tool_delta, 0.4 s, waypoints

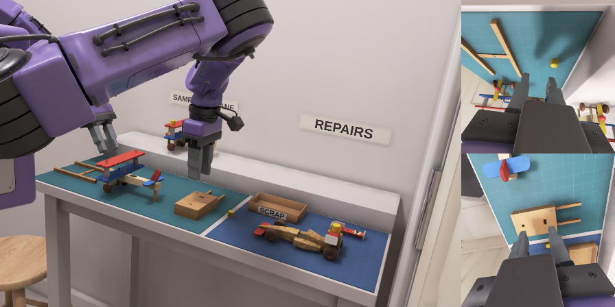R -40 315 882, 0 100 0, 44 0 90, 36. L -315 352 1121, 46 82 -34, 61 -2 79, 30. Base. Camera 409, 3 29 96, 99 -10 0

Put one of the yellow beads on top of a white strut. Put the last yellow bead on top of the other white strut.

R420513546500500500500 L517528504506514504500 B500500500
